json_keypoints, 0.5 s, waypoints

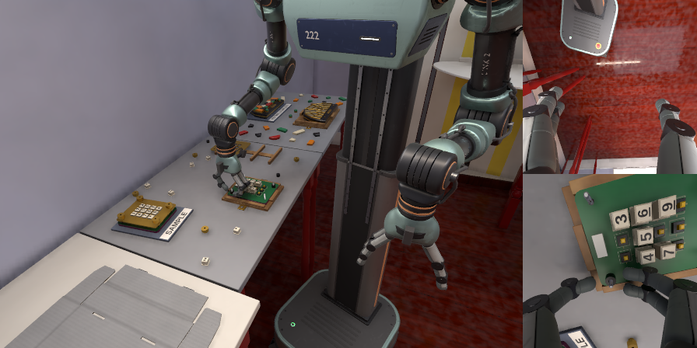R 214 -321 24, 0 0 -100, -14 99 0, 33, tips 0 -26 130, 12 24 131, -12 24 130. L 262 250 115, 0 0 -100, -21 98 0, 126, tips 0 75 145, 12 -74 147, -12 -74 147. Base. Camera 747 362 621, -60 -60 -53, -68 73 -6
{"right": {"points": [214.3, -321.4, 143.8, 218.0, -347.6, 23.7, 210.7, -294.8, 23.8], "thumb": [0.0, -26.2, 130.2], "index": [11.5, 23.9, 130.5], "middle": [-11.5, 24.4, 130.3]}, "left": {"points": [262.2, 249.5, 235.4, 246.7, 321.2, 115.6, 277.6, 178.4, 115.2], "thumb": [0.0, 75.1, 145.4], "index": [11.5, -74.1, 146.5], "middle": [-11.5, -74.1, 146.5]}, "base": [0.0, 0.0, 0.000]}

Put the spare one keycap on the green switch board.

{"right": {"points": [245.6, -366.5, 183.0, 249.3, -393.4, 63.0, 241.8, -339.4, 63.0], "thumb": [0.0, -26.2, 129.2], "index": [11.5, 24.8, 130.5], "middle": [-11.5, 25.3, 130.2]}, "left": {"points": [262.9, 249.4, 235.3, 247.3, 321.0, 115.4, 278.3, 178.3, 115.1]}, "base": [0.1, 0.1, 0.000]}
